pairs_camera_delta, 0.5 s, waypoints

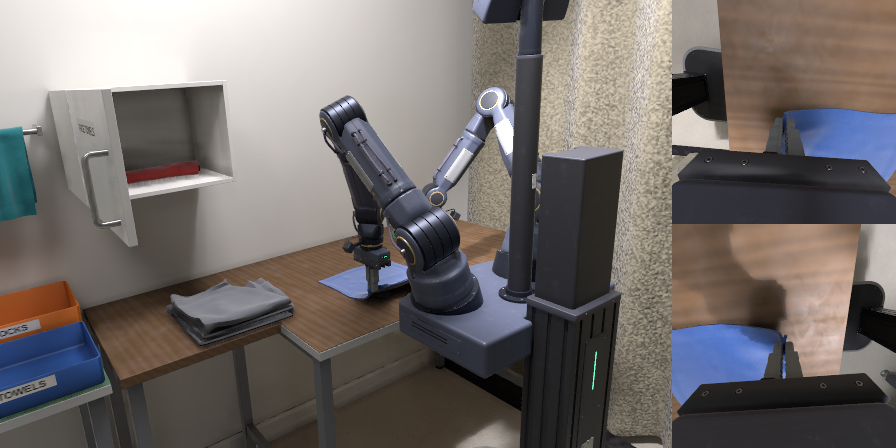R 310 128 1626, 5 96 29, 58 20 -79, 4. L 106 181 1486, 6 96 28, -59 -20 78, 4. Base. Camera 665, -6 -96 -28

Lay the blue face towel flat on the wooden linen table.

R: position x=+13 y=+24 z=-10 rotation rx=+0.0 ry=-0.1 rz=-0.1 grip=-4 | L: position x=+13 y=+24 z=-10 rotation rx=+0.0 ry=-0.1 rz=+0.0 grip=-4 | base forward=+0 left=+0 turn_left=+0.0
